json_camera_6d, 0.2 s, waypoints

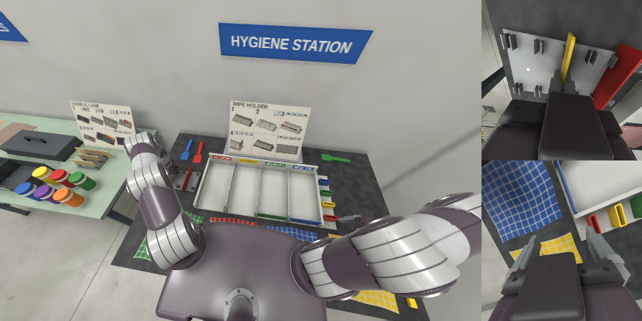R 436 306 688, -40 40 82, 36 -76 54, 92. L -407 95 973, 0 58 81, 99 12 -9, 7. Base. Camera 873, 0 -58 -82
{"right": {"position": [0.436, 0.306, 0.688], "rotation": [-0.844, -0.512, -0.161, 0.358, -0.760, 0.542], "gripper": 0.092}, "left": {"position": [-0.407, 0.095, 0.973], "rotation": [0.154, -0.803, 0.575, 0.988, 0.124, -0.091], "gripper": 0.007}, "base": [0.000, 0.000, 0.000]}

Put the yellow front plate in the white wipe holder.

{"right": {"position": [0.436, 0.306, 0.688], "rotation": [-0.843, -0.513, -0.161, 0.358, -0.760, 0.542], "gripper": 0.092}, "left": {"position": [-0.407, 0.091, 0.967], "rotation": [0.154, -0.804, 0.574, 0.988, 0.124, -0.091], "gripper": 0.000}, "base": [0.000, 0.000, 0.000]}
